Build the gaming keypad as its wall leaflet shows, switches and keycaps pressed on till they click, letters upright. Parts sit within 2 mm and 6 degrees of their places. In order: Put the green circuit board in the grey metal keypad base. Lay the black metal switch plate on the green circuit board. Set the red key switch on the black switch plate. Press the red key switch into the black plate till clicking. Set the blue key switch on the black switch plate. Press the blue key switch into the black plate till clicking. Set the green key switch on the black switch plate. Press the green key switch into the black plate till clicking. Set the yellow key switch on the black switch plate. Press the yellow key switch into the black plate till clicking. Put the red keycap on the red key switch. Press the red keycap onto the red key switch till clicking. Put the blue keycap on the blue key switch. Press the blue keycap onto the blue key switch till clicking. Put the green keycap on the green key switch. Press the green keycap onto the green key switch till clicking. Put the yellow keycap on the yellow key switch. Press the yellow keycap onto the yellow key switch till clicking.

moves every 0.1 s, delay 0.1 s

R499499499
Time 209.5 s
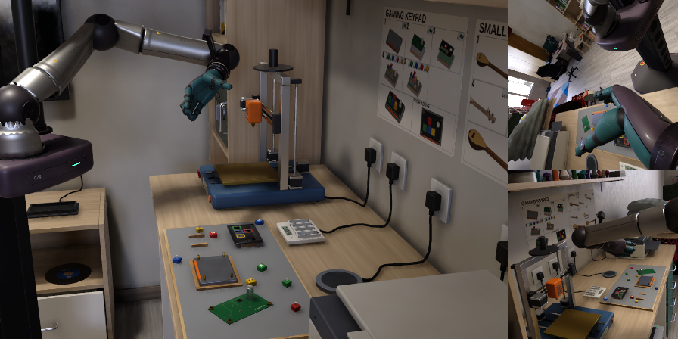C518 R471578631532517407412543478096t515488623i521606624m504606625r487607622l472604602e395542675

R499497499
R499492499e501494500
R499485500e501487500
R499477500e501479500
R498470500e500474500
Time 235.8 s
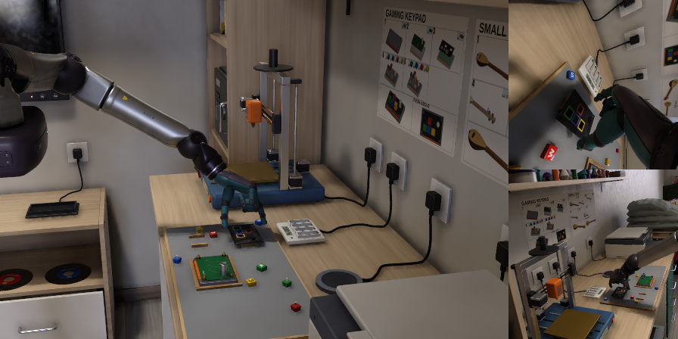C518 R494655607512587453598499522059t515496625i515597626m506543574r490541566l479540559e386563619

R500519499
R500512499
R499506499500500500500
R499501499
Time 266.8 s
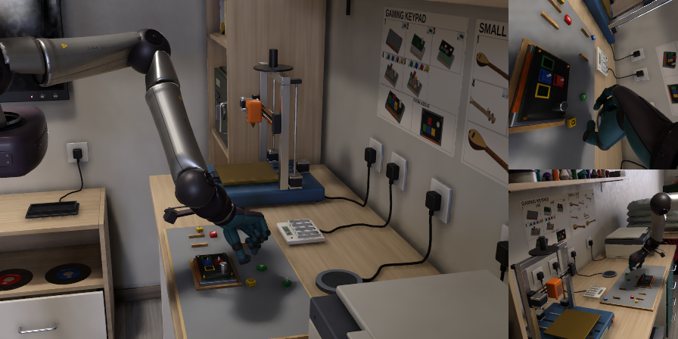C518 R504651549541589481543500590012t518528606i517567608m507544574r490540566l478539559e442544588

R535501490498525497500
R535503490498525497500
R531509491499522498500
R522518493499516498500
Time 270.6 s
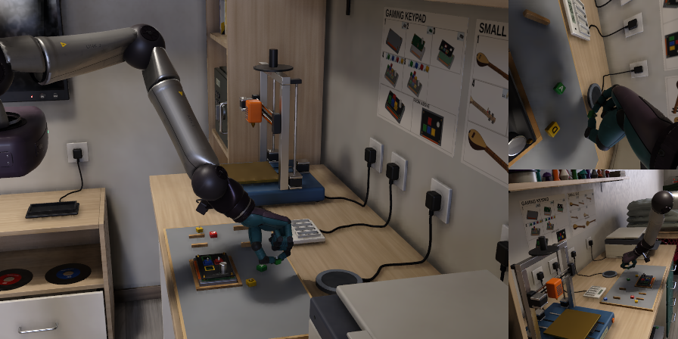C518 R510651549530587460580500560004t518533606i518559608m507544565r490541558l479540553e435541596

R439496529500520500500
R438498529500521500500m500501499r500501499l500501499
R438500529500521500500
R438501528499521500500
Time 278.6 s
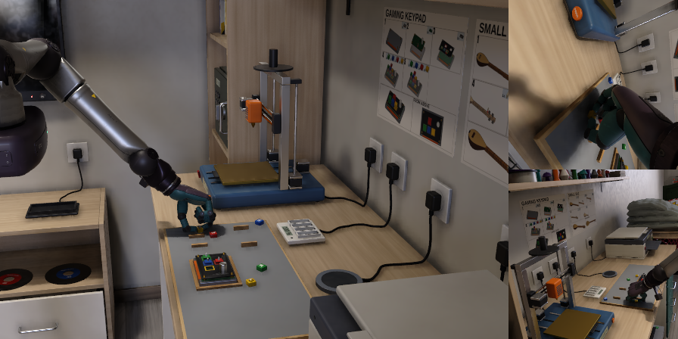C518 R466664615524589461585500553005t518531606i518560608m507544574r490540566l478539559e371553621

Rt500503498i500497498m500500497r500500497l501500498
Rt500505498i501495498
R499499499i501496498m500500497r500500497l501501497
R499493499t500505498i501494497m500500497r500500497l501500497
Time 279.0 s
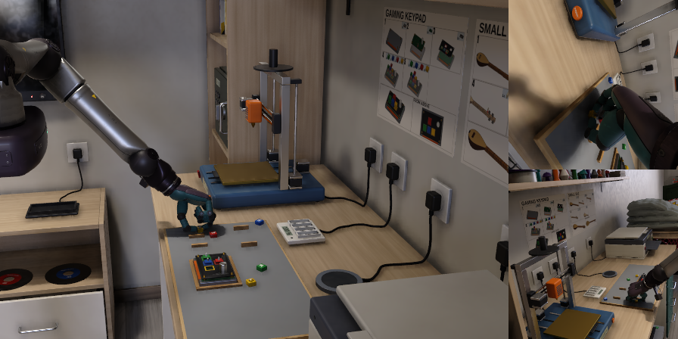C518 R466664615524589461585500553004t518533606i518559607m507544571r490540563l479539557e371553621

R499483499m500500497
R500472495i501493497m500500497r500500497l500500498
R501465489500501500500m500500497r500501497l500500498
R504466475500503500500
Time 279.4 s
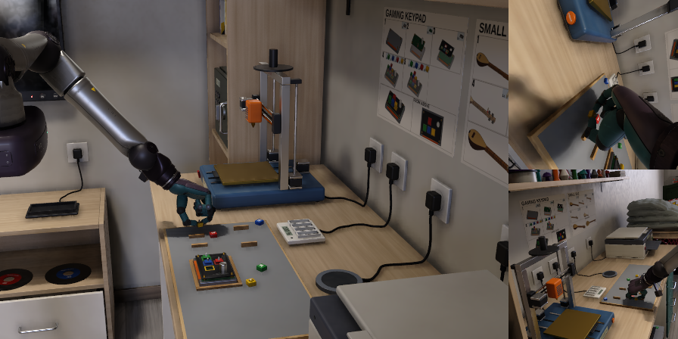C518 R466659614524589461585500553004t518533606i518560608m507544568r490540560l479539555e371549621

R507474460500506500500m500500497r500501498l500501498
R509483446500508500500
R510492437500510500500m500500497r500501498e527489498
R511496432500510500500e532495497
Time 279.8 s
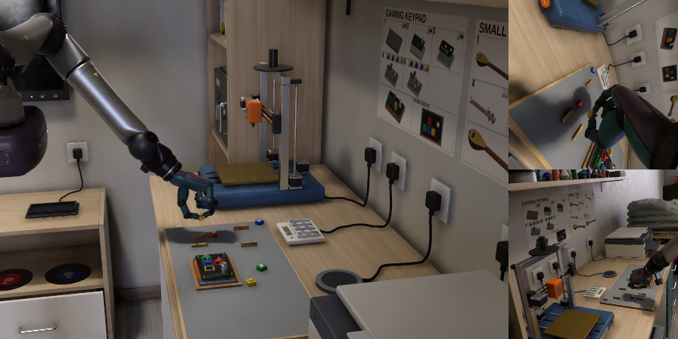C518 R469651602522589460588500547004t518533606i518560608m507544565r490541558l479540552e376538621

R512498431500511500500m500501498r500501499l500501499e538498495
R512499430500511500500e542500493
R511499430500511500500
R511500430500510500500r499501499
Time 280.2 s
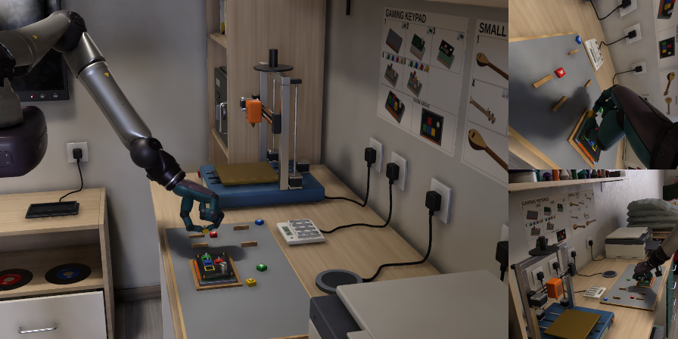C518 R473650576516589457594500534004t518533606i518560608m507545562r490542556l478541551e392537619

R511500431500510500500
R509505440500509500500
R506513456500507500500
R503516474
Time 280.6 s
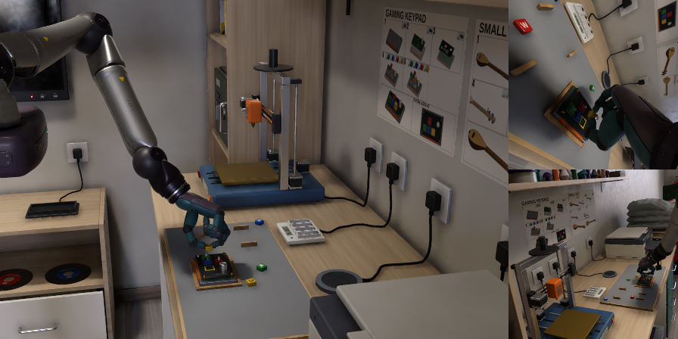C518 R476652556511589456597500525004t518533606i518560608m507545562r490543556l478541551e407539614

R501512488
hold
hold
hold
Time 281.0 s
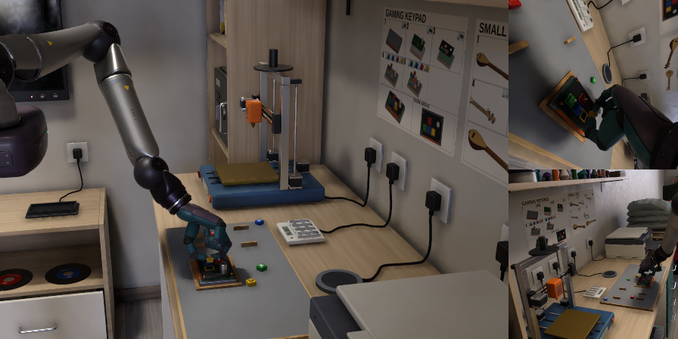C518 R477655554511589455597500523004t518533606i518560608m507545562r490543556l478541551e409542613

hold
R499504498
R499507498
R499510498500501500500
R499510498
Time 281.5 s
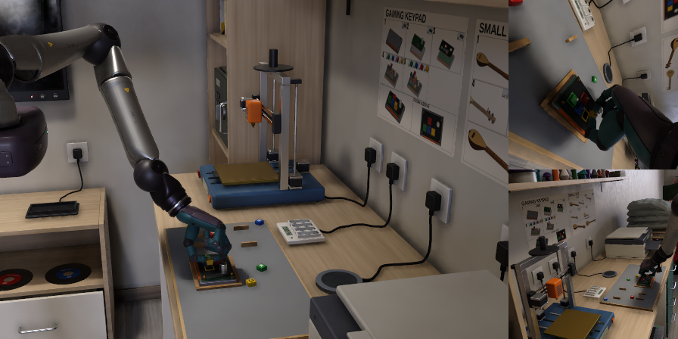C518 R477657553511589455597500523004t518533606i518560608m507545562r490543556l478541551e409544613

R499509499
R499507499
hold
R499502499
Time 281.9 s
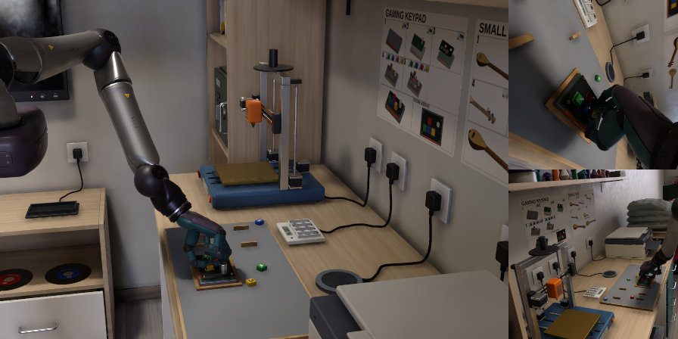C518 R477659553510589455597500522004t518533606i518559608m507545562r490543556l478541551e409547614

hold
hold
Rt501504499i501495498
Rt500501499i500498499
